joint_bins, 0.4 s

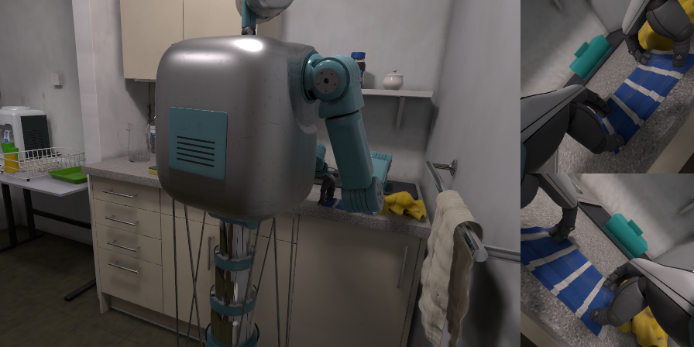R joints 12 15 -5 95 21 -65 -8, 492 -252 311, 3 0 -100, 97 25 3, 49, tips 16 16 124, 21 80 126, 4 81 125. L joints 48 -7 -81 68 6 -76 79, 458 -99 310, 3 0 -100, -100 2 -3, 49, tips 15 -16 124, 21 -80 125, 4 -80 125. Torso joints 462. Base. Camera -694 -509 706, 82 52 -25, 54 -84 5

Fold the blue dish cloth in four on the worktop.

127 128 128 129 128 128 128 159 127 125 127 128 128 128 128 128 128 127 129 128 130 127 127 129 156 128 131 128 128 128 128 128 128 128 128 128 128 128
